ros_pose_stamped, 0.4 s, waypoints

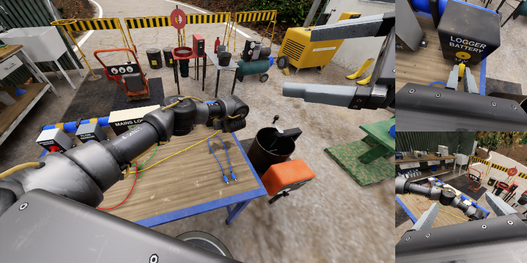R 390 -77 546, 41 87 -28, 87 -29 39, 110. L 710 62 61, 61 34 -72, 50 -87 0, 13. Base. Head 16 48. Camera 126 22 635, 64 18 -74, 28 -96 0
right_pose: {position: {x: 0.3900, y: -0.0770, z: 0.5464}, orientation: {x: -0.573, y: -0.557, z: -0.564, w: 0.208}}
right_gripper: {position: 0.1100}
left_pose: {position: {x: 0.7100, y: 0.0621, z: 0.0609}, orientation: {x: -0.896, y: -0.238, z: -0.363, w: 0.095}}
left_gripper: {position: 0.0135}
base: {forward: 0.0000, left: 0.0000, turn_left: 0.000}
head: {pan: 0.280, tilt: 0.838}

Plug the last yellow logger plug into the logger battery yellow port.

right_pose: {position: {x: 0.3900, y: -0.0769, z: 0.5464}, orientation: {x: -0.573, y: -0.557, z: -0.564, w: 0.208}}
left_pose: {position: {x: 0.7220, y: 0.0705, z: 0.0608}, orientation: {x: -0.896, y: -0.237, z: -0.363, w: 0.099}}
left_gripper: {position: 0.0004}
